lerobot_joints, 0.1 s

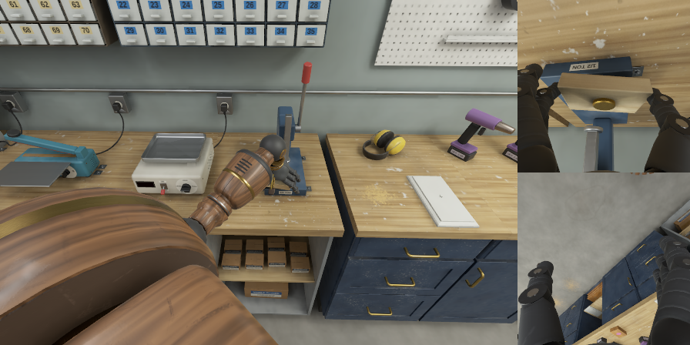R joints -7 143 119 -43 60 110, 437 -370 1299, 0 0 -100, 0 100 0, 126, tips 0 -75 145, 23 74 147, 0 74 147, -23 74 147. L joints 25 31 78 19 -83 -65, 643 528 984, 35 22 -91, -54 84 0, 103, tips 0 63 145, 23 -79 144, 0 -58 147, -23 -77 145. Torso joints 889. Camera 111 62 1622, 53 55 -64, 72 -69 0
{"right_j1.pos": -7.3, "right_j2.pos": 143.0, "right_j3.pos": 118.8, "right_j4.pos": -43.4, "right_j5.pos": 60.4, "right_j6.pos": 109.5, "right_grip.pos": 100, "right_thumb_x.pos": 0.0, "right_thumb_y.pos": -75.3, "right_thumb_z.pos": 145.1, "right_index_x.pos": 23.0, "right_index_y.pos": 73.6, "right_index_z.pos": 146.7, "right_middle_x.pos": 0.0, "right_middle_y.pos": 73.6, "right_middle_z.pos": 146.7, "right_ring_x.pos": -23.0, "right_ring_y.pos": 73.6, "right_ring_z.pos": 146.7, "left_j1.pos": 25.1, "left_j2.pos": 31.4, "left_j3.pos": 77.9, "left_j4.pos": 19.0, "left_j5.pos": -82.8, "left_j6.pos": -64.6, "left_grip.pos": 82, "left_thumb_x.pos": 0.0, "left_thumb_y.pos": 63.1, "left_thumb_z.pos": 145.4, "left_index_x.pos": 23.0, "left_index_y.pos": -79.0, "left_index_z.pos": 144.4, "left_middle_x.pos": 0.0, "left_middle_y.pos": -57.7, "left_middle_z.pos": 147.1, "left_ring_x.pos": -23.0, "left_ring_y.pos": -77.3, "left_ring_z.pos": 145.1, "t1.pos": 888.8}

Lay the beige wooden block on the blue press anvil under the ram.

{"right_j1.pos": -7.1, "right_j2.pos": 143.0, "right_j3.pos": 119.0, "right_j4.pos": -43.4, "right_j5.pos": 60.5, "right_j6.pos": 109.6, "right_grip.pos": 100, "right_thumb_x.pos": 0.0, "right_thumb_y.pos": -75.3, "right_thumb_z.pos": 145.1, "right_index_x.pos": 23.0, "right_index_y.pos": 73.6, "right_index_z.pos": 146.8, "right_middle_x.pos": 0.0, "right_middle_y.pos": 73.6, "right_middle_z.pos": 146.8, "right_ring_x.pos": -23.0, "right_ring_y.pos": 73.6, "right_ring_z.pos": 146.8, "left_j1.pos": 30.0, "left_j2.pos": 27.4, "left_j3.pos": 73.8, "left_j4.pos": 12.6, "left_j5.pos": -84.3, "left_j6.pos": -61.1, "left_grip.pos": 70, "left_thumb_x.pos": 0.0, "left_thumb_y.pos": 33.7, "left_thumb_z.pos": 146.5, "left_index_x.pos": 23.0, "left_index_y.pos": -78.6, "left_index_z.pos": 144.6, "left_middle_x.pos": 0.0, "left_middle_y.pos": -10.8, "left_middle_z.pos": 141.0, "left_ring_x.pos": -23.0, "left_ring_y.pos": -77.4, "left_ring_z.pos": 145.1, "t1.pos": 888.9}
